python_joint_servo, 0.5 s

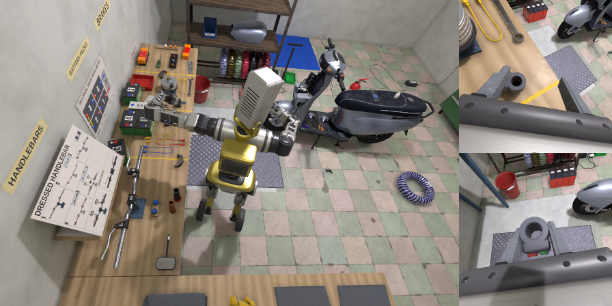R joints 69 16 -83 66 -141 43 45, 665 -22 111, 69 27 -67, 36 -93 0, 41. L joints 16 86 -41 78 -36 33 -73, 467 514 100, 67 -33 -66, -43 -90 1, 84. Torso joints 460. Base. Camera -721 15 1353, 55 2 -83, 22 -97 12
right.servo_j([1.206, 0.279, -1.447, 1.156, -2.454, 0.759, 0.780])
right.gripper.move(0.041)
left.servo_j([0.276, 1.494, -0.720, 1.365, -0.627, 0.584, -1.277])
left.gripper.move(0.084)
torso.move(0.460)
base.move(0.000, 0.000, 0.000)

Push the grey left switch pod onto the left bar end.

right.servo_j([1.206, 0.278, -1.447, 1.156, -2.454, 0.759, 0.780])
right.gripper.move(0.001)
left.servo_j([0.321, 1.385, -0.701, 1.137, -0.666, 0.712, -1.350])
